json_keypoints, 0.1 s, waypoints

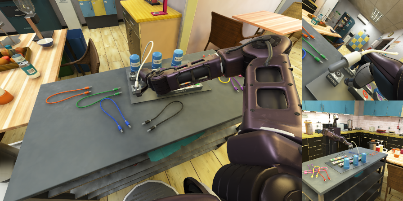R 554 -131 120, 41 7 -91, 91 10 41, 16, tips 13 19 104, 13 60 105, 5 37 62, -8 34 55, -18 33 50. Base. Head -20 50. Camera 124 -28 509, 61 -22 -77, -34 -94 0
{"arm": {"points": [505.2, -138.7, 229.1, 537.8, -132.7, 112.4, 570.6, -129.1, 127.3], "thumb": [12.7, 19.4, 104.5], "index": [12.6, 59.6, 105.4], "middle": [4.8, 36.9, 62.1], "ring": [-8.3, 34.2, 55.1], "little": [-17.8, 32.9, 49.9]}, "base": [0.0, 0.0, 0.000], "head": [-0.345, 0.870]}

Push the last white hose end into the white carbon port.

{"arm": {"points": [498.8, -134.8, 214.9, 543.6, -136.4, 102.1, 573.2, -125.8, 119.4], "thumb": [12.9, 19.2, 104.5], "index": [12.4, 59.3, 105.4], "middle": [5.7, 36.4, 61.3], "ring": [-8.4, 34.5, 55.2], "little": [-17.6, 33.0, 49.9]}, "base": [0.1, 0.6, -0.001]}
